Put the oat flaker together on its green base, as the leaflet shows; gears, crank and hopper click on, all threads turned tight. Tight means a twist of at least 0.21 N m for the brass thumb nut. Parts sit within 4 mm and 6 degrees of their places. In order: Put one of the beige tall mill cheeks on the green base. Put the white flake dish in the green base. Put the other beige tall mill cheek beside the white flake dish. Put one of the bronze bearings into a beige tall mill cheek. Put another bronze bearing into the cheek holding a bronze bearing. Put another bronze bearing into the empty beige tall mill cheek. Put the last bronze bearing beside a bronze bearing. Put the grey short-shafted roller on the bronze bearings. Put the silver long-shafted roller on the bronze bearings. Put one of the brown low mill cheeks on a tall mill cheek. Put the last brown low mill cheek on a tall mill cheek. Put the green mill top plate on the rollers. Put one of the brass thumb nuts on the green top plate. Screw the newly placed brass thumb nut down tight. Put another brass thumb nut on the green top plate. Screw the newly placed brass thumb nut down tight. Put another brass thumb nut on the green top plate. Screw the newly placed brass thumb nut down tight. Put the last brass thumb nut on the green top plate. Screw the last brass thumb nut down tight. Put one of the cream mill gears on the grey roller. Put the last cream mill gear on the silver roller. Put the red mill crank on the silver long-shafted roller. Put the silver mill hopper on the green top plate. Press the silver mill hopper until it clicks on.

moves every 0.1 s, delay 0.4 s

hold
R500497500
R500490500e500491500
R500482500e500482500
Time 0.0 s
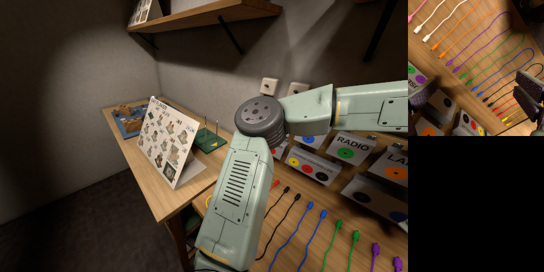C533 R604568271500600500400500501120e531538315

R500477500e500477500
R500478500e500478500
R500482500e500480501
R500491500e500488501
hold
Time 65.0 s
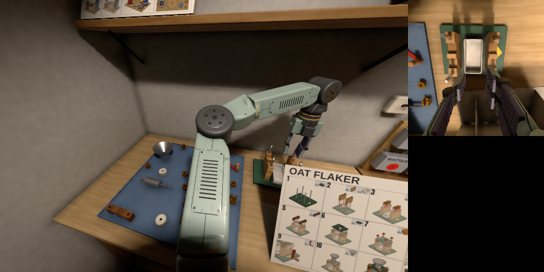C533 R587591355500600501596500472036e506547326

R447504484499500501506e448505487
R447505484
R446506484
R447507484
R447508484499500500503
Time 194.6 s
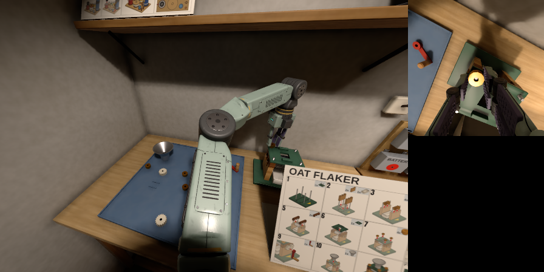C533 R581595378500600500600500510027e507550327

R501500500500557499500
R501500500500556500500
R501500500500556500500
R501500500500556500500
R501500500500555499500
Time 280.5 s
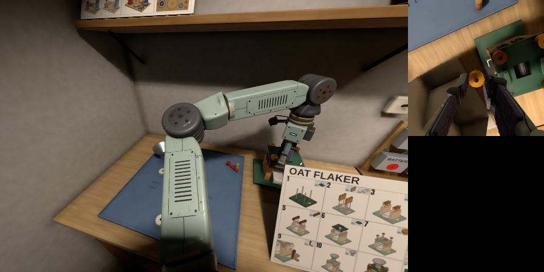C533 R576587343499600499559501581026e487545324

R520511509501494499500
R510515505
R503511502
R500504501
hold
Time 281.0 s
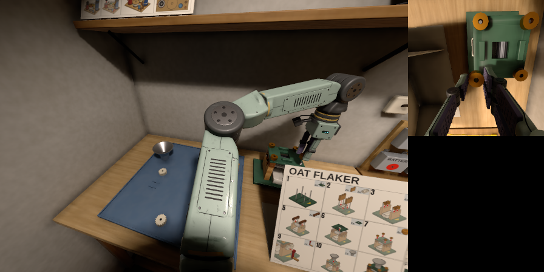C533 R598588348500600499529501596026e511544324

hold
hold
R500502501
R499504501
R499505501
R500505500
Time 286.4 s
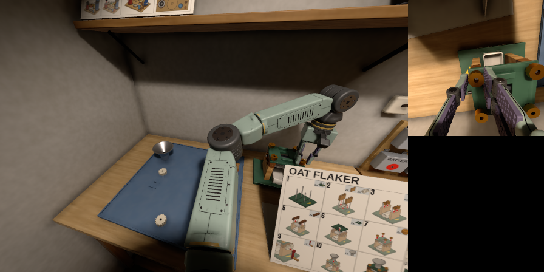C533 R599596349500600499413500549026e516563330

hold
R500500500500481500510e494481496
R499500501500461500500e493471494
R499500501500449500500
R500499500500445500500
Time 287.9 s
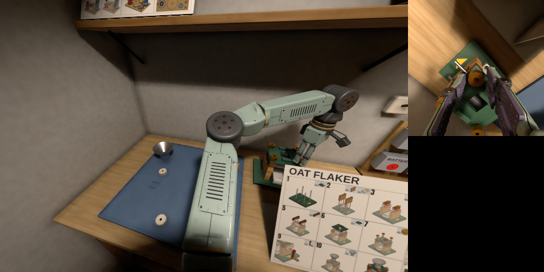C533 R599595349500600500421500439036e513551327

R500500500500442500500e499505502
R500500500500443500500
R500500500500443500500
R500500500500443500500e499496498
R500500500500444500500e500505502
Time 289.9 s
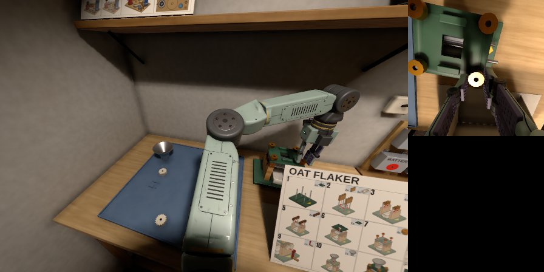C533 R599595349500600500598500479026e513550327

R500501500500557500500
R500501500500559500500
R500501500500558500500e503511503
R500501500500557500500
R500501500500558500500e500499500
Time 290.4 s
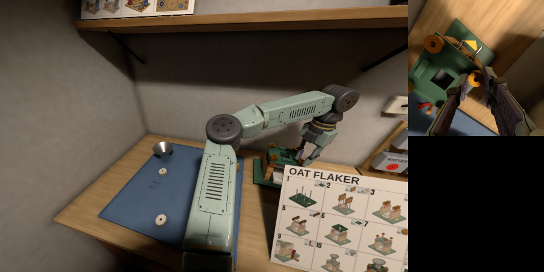C533 R599595349500600500532500405026e513554328

R500501500500558500500
R500501500500557500500
R500501500500556500500
R500501500500557500500e501501500
R500501500500559500500e499493498
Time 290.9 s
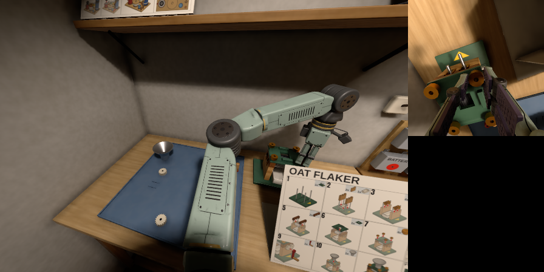C533 R599595349500600500433500425026e514558329

R500501500500558500500
R499501500500558500500
R499501500500553500500
R499501500500546500500
R500501500500527500500
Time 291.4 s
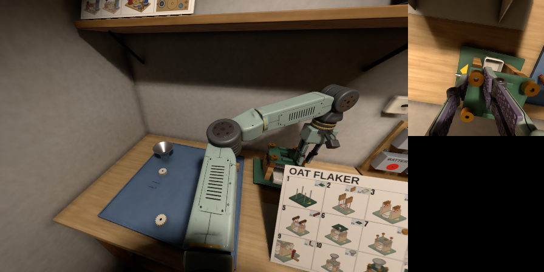C533 R599595349500600500402500519026e514558329

R500501500500511500500
hold
hold
R499500500500481500510
R499500500500462500500
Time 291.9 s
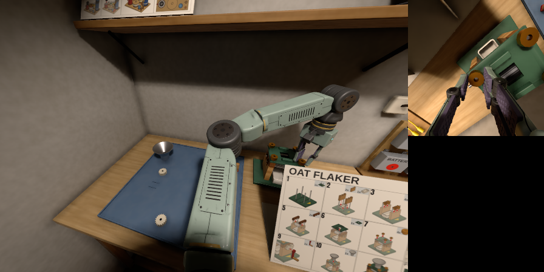C533 R599595349500600500449500586026e515559330

R500500500500450500500
R501500500500446500500
R500499500500443500500
R500499500500442500500
R500499500500442500500
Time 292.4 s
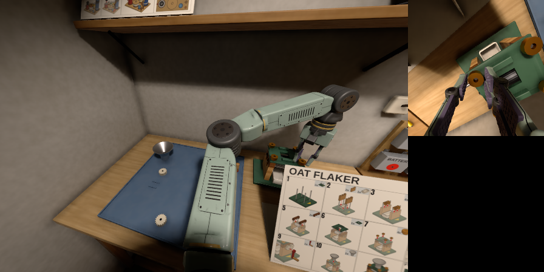C533 R599596349500600500423500564036e514558329

R500500500500443500500
R500500500500443500500
R500500500500443500500
R500499500500442500500
R500500500500443500500
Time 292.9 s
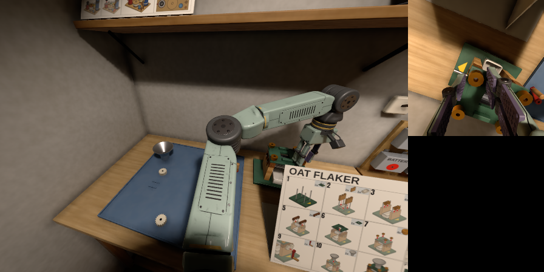C533 R599595349500600500403500476036e514555328

R500500500500443500500
R500500500500443500500
R500500500500443500500
R500499500500442500500e499498499
R500500500500442499500
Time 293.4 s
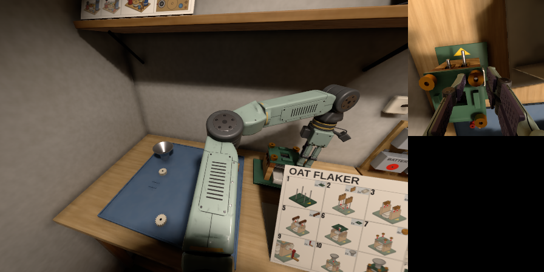C533 R599595349500600500471500404036e513550327

R500500501500442500500e499503501
R500500500500442500500
R500500500500444500500e500498499
R500500500500442500500e500500500
R500500500500443500500e501503501
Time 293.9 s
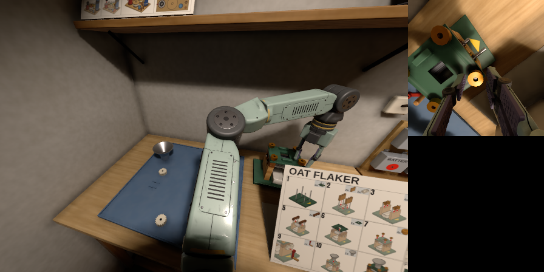C533 R599595349500600500567500426036e513547325

R500500500500446500500
R500500500500458500485
R500500500500492500500
R500500500500526500500
R500501500500547500500
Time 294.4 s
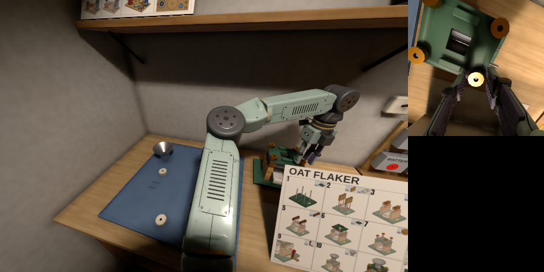C533 R599595349500600500598500521036e513547325

R500501500500554500500
R500501500500557500500
R500501500500558500500
R500501500500558500500
R500501500500558500500
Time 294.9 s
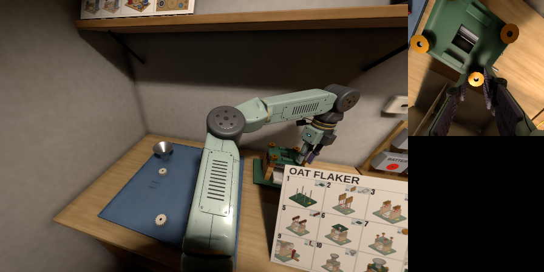C533 R599595349500600500598500520027e513548326

R500501500500557500500
R500501500500557500500
R500501500500557500500
R500501500500557500500
R500501500500558500500
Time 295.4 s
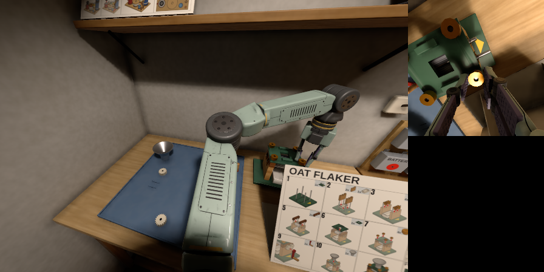C533 R599595349500600500567500425026e513553328

R500501500500558500500
R500501500500558500500
R500501500500557500500e499496499
R500501500500558500500
R500501500500557500500
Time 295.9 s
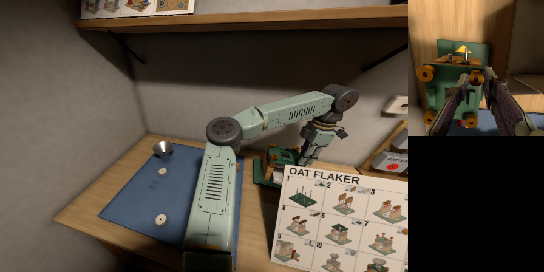C533 R599595349500600500470500405026e514557329

R500501500500558500500
R500501500500558500500e500500500
R500501500500558500500e499496499
R500501500500556500500
R499501500500553500500
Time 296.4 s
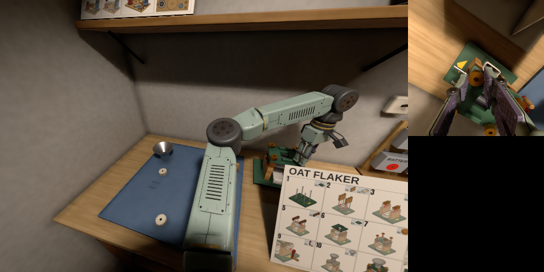C533 R599595349500600500403500477026e514558329

R500501500500545500500
R500501500500528500500
hold
R500501500500502500500
hold
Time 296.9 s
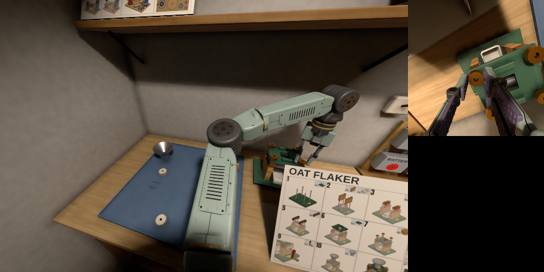C533 R599596349500600500430500572026e514558329

R499501500500497500510
R499501500500482500500
R500500500500465500500
R501499500500454500500
R500499500500448500500
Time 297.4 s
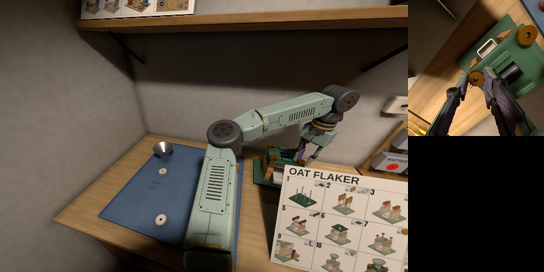C533 R599596349500600500450500586026e515559329

R500500500500445500500
R500500500500444500500
R500499500500445500500
R500499500500444500500
R500500500500445500500
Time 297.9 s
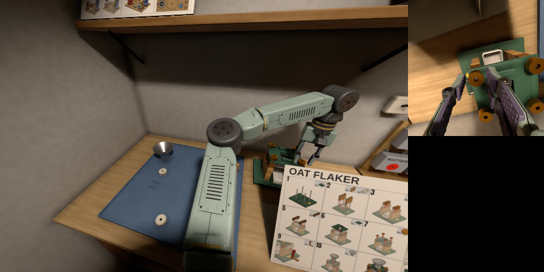C533 R599596349500600500409500541036e514557329

R500500500500446500500
R500500500500446500500
R500500500500445500500
R500500500500444500500
R500499500500445500500
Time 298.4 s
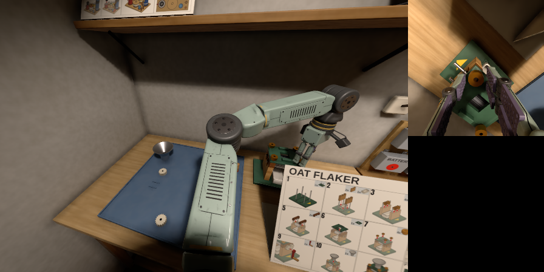C533 R599596349500600500417500445036e513553328

R500500500500446500500
R500500500500445500500e499498499
R500500500500445500500
R500500500500444500500e499498499
R500500500500444500500e500502501
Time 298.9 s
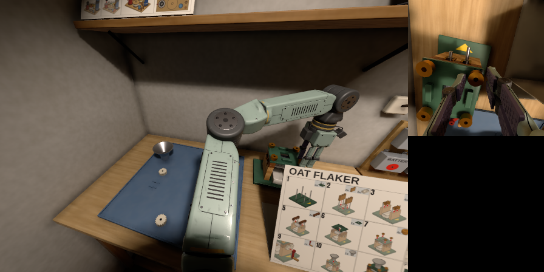C533 R599596349500600500501500400036e513548326

R500500500500445500500
R500500501500444500500e500498499
R500500500500445500500e500502501
R500500500500446500500
R500500500500446500500e500498499
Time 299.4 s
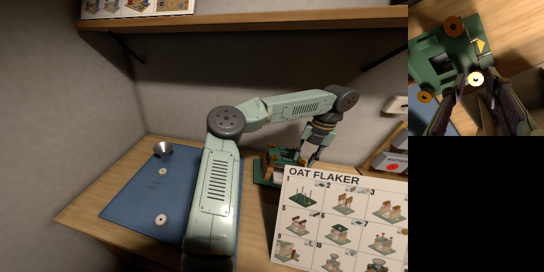C533 R599595349500600500584500446036e513547326

R500500500500444500500e501502501
R500500500500446500500
R500500500500449500500
R500499500500456500500
R500500500500473500500
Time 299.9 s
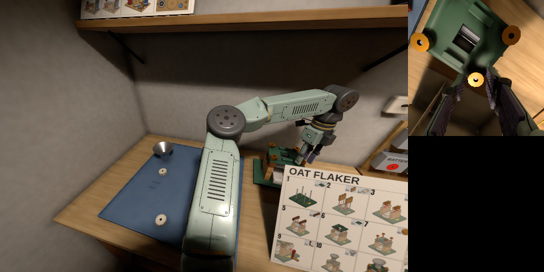C533 R599595349500600500591500542036e513546325

hold
R500500500500499500500
hold
R500500499500503500480
R500500499500518500500
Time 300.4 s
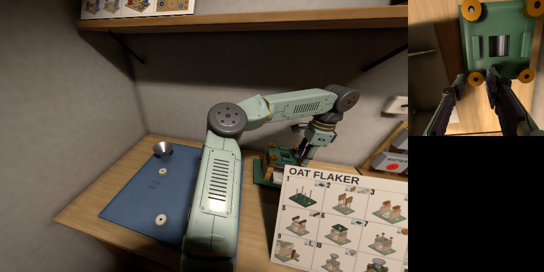C533 R599595349500600500533500594036e513544324

R500500500500536500500
R500500500500549500500
R500500500500555500500
R500500500500557500500
R500500500500557500500e502514506
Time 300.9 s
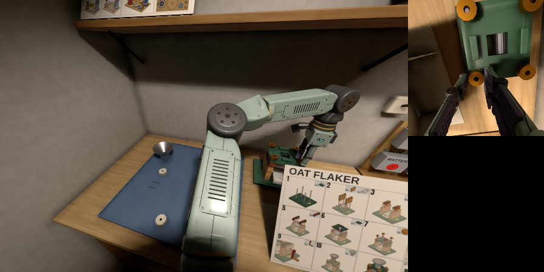C533 R599595349500600500548500588027e513545324

R500500500500557500500
R500500500500557500500
R500500500500557500500
R500500500500557500500
R500500500500557500500
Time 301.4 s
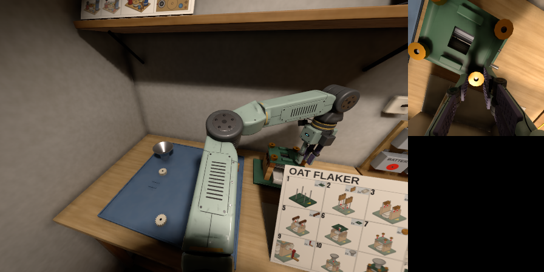C533 R599595349500600500600500507026e513550327

R501500499500557500500
R501500499500558500500
R500500499500558500500
R500500499500557500500
R500500499500557500500e501501500
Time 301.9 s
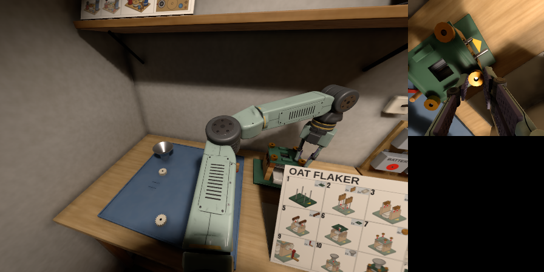C533 R599596349500600500557500418026e513555328

R500500499500552500500e500496499
R500500499500546500500
R500500499500532500500
R500500499500518500500
R500500499500511500500
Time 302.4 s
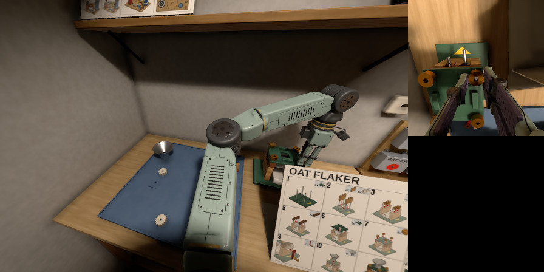C533 R599595349500600500459500409026e514558329

R500500499500510500500
R500500499500509500500
R500500499500510500500
R500500499500517500500
R500500499500525500500
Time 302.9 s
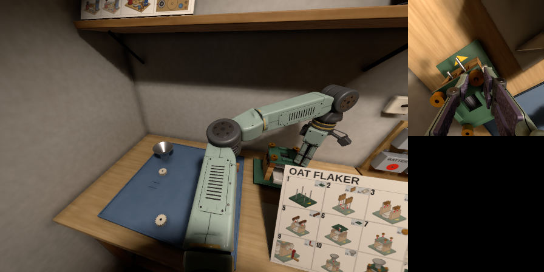C533 R599596349500600500423500436026e514558329

R500500499500528500500
R500499499500528500500e499497499
R500499499500528500500e497490497
R500499499500529500500
R500500500500500500500
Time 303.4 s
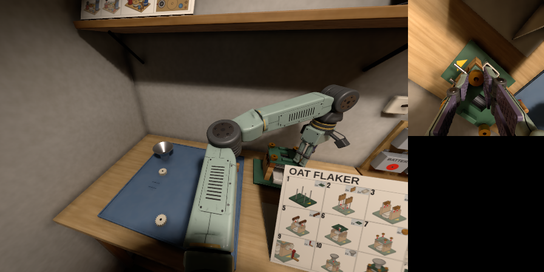C533 R599596349500600500407500463026e515559329

hold
hold
hold
hold
R500500500500500500500
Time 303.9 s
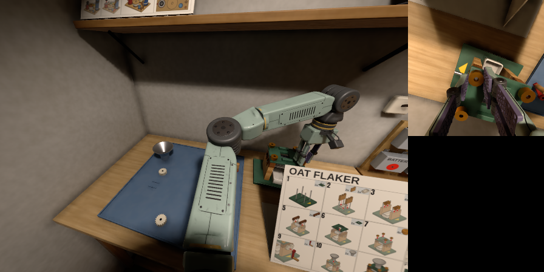C533 R599596349500600500401500490026e514557329

R500500500500505500500
R500500500500511500500
R500500500500512500500
R500500500500511500500
hold
R500500500500504500500
hold
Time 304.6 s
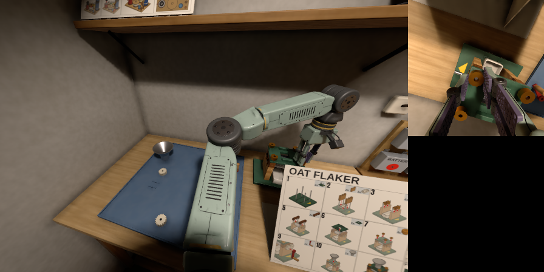C533 R599596349500600500400500495026e514557329

hold
R500500501500501500512
hold
hold
hold
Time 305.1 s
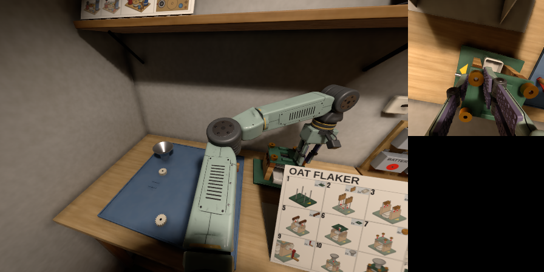C533 R599596349500600500400500505026e514557329

R500499499500500500505
R500492500500497500500
R499486501500493500521
R497485505500485500500
R494490508500478500536
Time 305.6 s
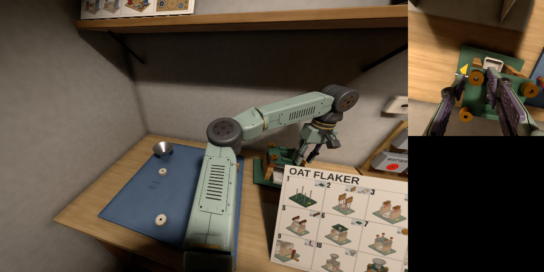C533 R599595349500600500400500505038e514557329

R492495512500473500500
R492500512500472500540
R492502512500472500532
R492503512500471500540
R492505512500472500500
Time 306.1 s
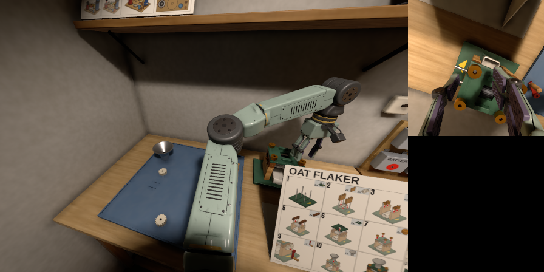C533 R598590351500600500401500485062e514554328

R492507512501473501500e495504502
R492508512501472501500
R493508511500472500500
R494510509500473500500
R495510507500475500500
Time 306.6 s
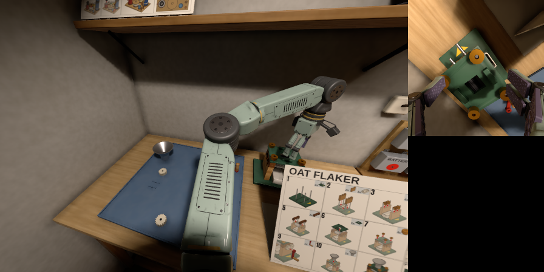C533 R594591357500600499421500438106e511553328

R497510505500481500500
R498508503500487500500
R499505501
hold
hold
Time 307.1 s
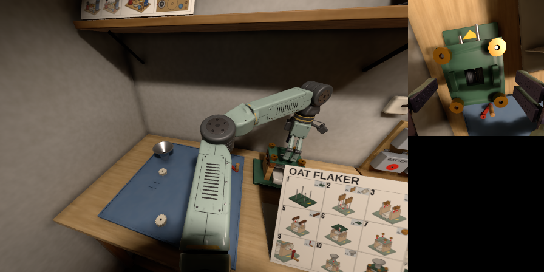C533 R590596362500600500461500408120e509555329

R500500500500500500500
hold
R501502500
R501504499
R500506499
R500506500
R500505500500500499500
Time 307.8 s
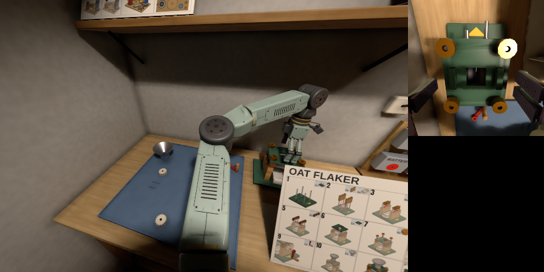C533 R590598363500600500472500404120e508556329

R501505500
R500505500
R500505500
R500506500
R500506500
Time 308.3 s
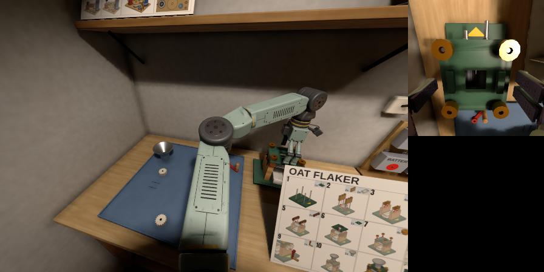C533 R590601363500600500472500404120e508557330

R500506500
R500505500
R500505500
R500505500
R500505500
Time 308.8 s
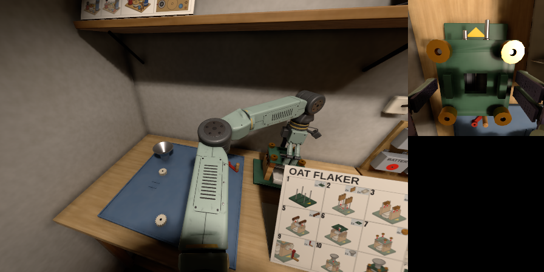C533 R590604363500600500472500404120e507558330

R500505500
R500505500
R500505500
hold
hold
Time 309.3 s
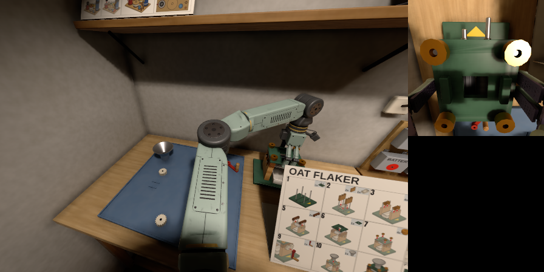C533 R590607363500600500472500404120e507560331

hold
R500500500500500500480
hold
hold
hold
hold
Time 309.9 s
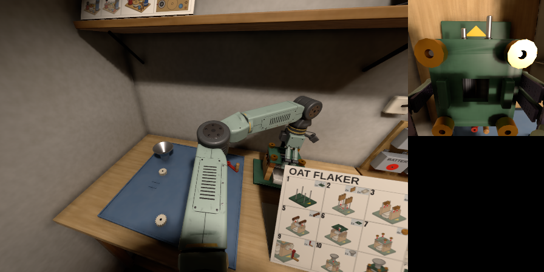C533 R590608363500600500472500404120e506560331

hold
hold
hold
hold
hold
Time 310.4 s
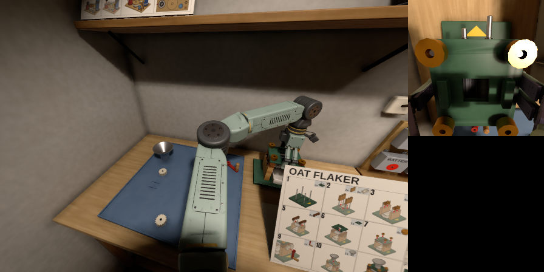C533 R590608363500600500472500404115e506560331

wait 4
R500500500500493500500
R500500501500487500500
R500500501500480500500
R500499501500474500500
R499499502500472500500
R497498502501472500500
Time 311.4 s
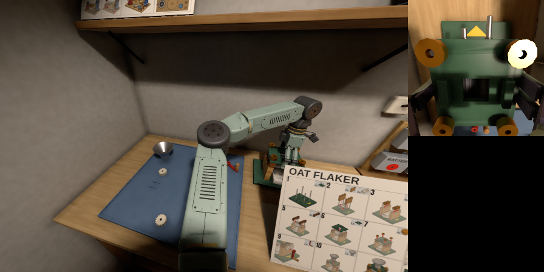C533 R590608363500600500472500404115e506560331

R496498503501471500500
R496497503501470500500
R497498503501470500500
R498498503501470500500
R498498503501470500500
